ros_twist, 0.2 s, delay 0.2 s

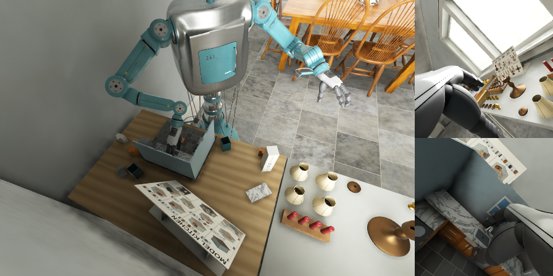R 395 -345 106, 13 -10 -99, 71 -69 16, 55, tips 15 31 123, 21 99 125, 4 102 126. L 546 359 303, 52 5 -85, -85 -8 -52, 96, tips 15 12 123, 21 -106 124, 4 -106 125. Base. Camera 919 -321 917, -55 15 -82, 35 94 -6

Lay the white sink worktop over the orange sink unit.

right_twist: {linear: {x: -0.109, y: 0.108, z: 0.070}, angular: {x: 0.00, y: 0.00, z: 0.00}}
right_gripper: {position: 0.055}
right_thumb: {thumb_x: 0.000, thumb_y: 0.000, thumb_z: 0.000}
right_index: {index_x: 0.000, index_y: 0.000, index_z: 0.000}
right_middle: {middle_x: 0.000, middle_y: 0.000, middle_z: 0.000}
left_twist: {linear: {x: 0.000, y: 0.000, z: 0.000}, angular: {x: 0.00, y: 0.00, z: 0.00}}
left_gripper: {position: 0.096}
left_thumb: {thumb_x: 0.000, thumb_y: 0.000, thumb_z: 0.000}
left_index: {index_x: 0.000, index_y: 0.000, index_z: 0.000}
left_middle: {middle_x: 0.000, middle_y: 0.000, middle_z: 0.000}
cmd_vel: {linear: {x: 0.000, y: 0.000}, angular: {z: 0.00}}
